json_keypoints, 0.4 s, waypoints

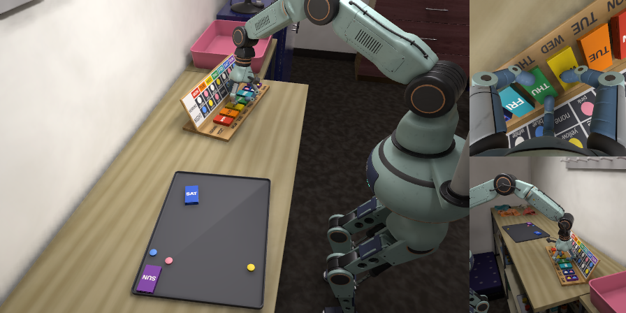R 550 -254 30, 5 18 -98, 95 30 11, 44, tips 0 -29 126, 27 16 132, -24 17 127. Base. Camera 305 907 741, 17 -75 -64, -98 -22 0
{"arm": {"points": [543.7, -276.0, 147.7, 519.8, -263.9, 26.5, 580.0, -244.7, 33.2], "thumb": [0.0, -29.3, 126.4], "index": [26.8, 15.5, 132.4], "middle": [-23.7, 16.6, 127.4]}, "base": [0.0, 0.0, 0.000]}

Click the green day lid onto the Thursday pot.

{"arm": {"points": [546.5, -279.2, 131.9, 517.8, -264.5, 10.8, 585.8, -242.2, 18.8], "thumb": [0.0, -33.8, 136.9], "index": [26.6, 15.4, 132.0], "middle": [-34.7, 15.5, 137.8]}, "base": [0.1, -0.1, 0.000]}
